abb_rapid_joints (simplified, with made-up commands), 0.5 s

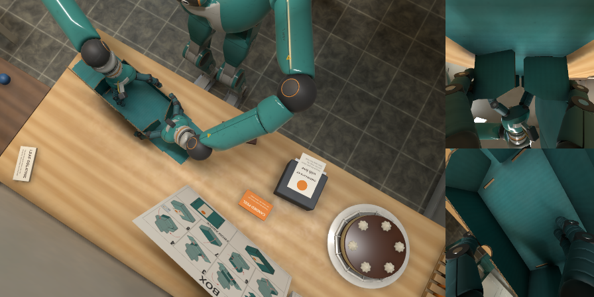R joints 98 40 -92 92 -75 59 -76, 450 0 36, -7 27 -96, 78 -58 -22, 119, tips 0 -69 146, 12 67 147, -12 67 147. L joints 85 59 -99 83 -13 49 -16, 482 95 44, -11 -84 -54, 99 -14 3, 126, tips 0 84 140, 12 -78 144, -12 -78 144. Torso joints 479. Base. Camera 636 465 1105, -17 -13 -98, -57 82 -1
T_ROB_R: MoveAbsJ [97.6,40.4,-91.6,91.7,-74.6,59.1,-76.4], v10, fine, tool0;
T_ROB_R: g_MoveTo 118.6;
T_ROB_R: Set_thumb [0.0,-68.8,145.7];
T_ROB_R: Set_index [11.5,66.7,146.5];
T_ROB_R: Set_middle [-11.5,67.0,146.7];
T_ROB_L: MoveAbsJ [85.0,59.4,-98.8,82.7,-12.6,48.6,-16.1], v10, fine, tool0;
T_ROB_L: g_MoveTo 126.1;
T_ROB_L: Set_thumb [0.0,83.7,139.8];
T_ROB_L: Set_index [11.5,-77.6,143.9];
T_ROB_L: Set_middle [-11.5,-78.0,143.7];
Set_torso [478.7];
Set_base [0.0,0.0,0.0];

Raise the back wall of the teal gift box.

T_ROB_R: MoveAbsJ [101.8,45.8,-89.7,99.3,-73.0,60.3,-65.0], v150, fine, tool0;
T_ROB_R: g_MoveTo 104.0;
T_ROB_R: Set_thumb [0.0,-67.9,145.5];
T_ROB_R: Set_index [11.5,54.7,146.5];
T_ROB_R: Set_middle [-11.5,51.6,146.9];
T_ROB_L: MoveAbsJ [85.1,59.3,-98.8,82.6,-12.8,48.8,-16.1], v10, fine, tool0;
T_ROB_L: Set_thumb [0.0,80.5,141.6];
T_ROB_L: Set_index [11.5,-74.3,146.1];
T_ROB_L: Set_middle [-11.5,-72.8,146.8];
